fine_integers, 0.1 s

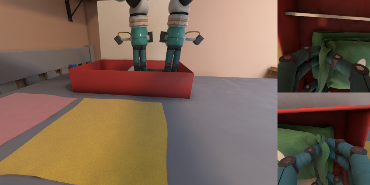R 625 -33 866, 4 8 -100, -100 0 -4, 2, tips 0 -10 143, 12 9 145, -12 9 145. L 629 61 867, 5 -7 -100, 100 1 5, 4, tips 0 10 143, 12 -11 145, -12 -11 146. Base. Head 8 22. Camera 190 13 967, 92 13 -37, 14 -99 0
62542,-3273,86601,-21662,21581,367,209,0,-974,14318,1152,941,14539,-1152,949,14533,62860,6120,86654,21450,21721,-189,389,0,977,14320,1152,-1124,14537,-1151,-1121,14582,0,0,0,1380,3838

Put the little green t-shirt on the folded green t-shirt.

62645,-3360,86700,-21707,21633,448,0,0,726,13518,1151,-509,13889,-1152,-434,13873,62949,6141,86653,21534,21810,-215,0,0,-766,13405,1151,341,13884,-1151,433,13895,1,-22,0,1385,3836
